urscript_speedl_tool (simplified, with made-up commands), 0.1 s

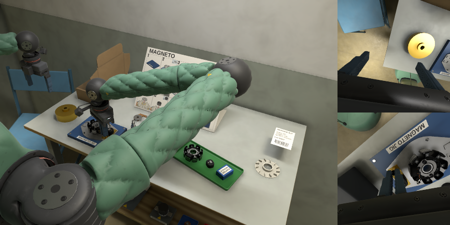R -251 766 893, 0 100 0, -65 0 76, 7. L -564 667 1090, 0 100 0, 90 0 -43, 110. Base. Camera 818, 1 59 81, 100 -2 0

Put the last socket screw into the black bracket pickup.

right: speedl(in_tool([0.003, 0.004, -0.008, 0.00, 0.00, 2.03]), a=5)
right: rq_move(255)
left: speedl(in_tool([0.000, 0.000, 0.000, 0.00, 0.00, 0.00]), a=5)
left: rq_move(0)
set_base([0.000, 0.000, 0.00])
